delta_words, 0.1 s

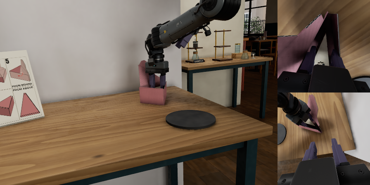R 207 69 1206, -58 77 -27, -31 11 95, 39. L 72 249 1050, 0 100 0, 87 0 -49, 39. Base. Camera 306, -1 24 97, 100 6 0

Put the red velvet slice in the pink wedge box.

R left 1 tipaway 0 L left 2 up 10 near 2 tipaway 0 close 1 B500500500
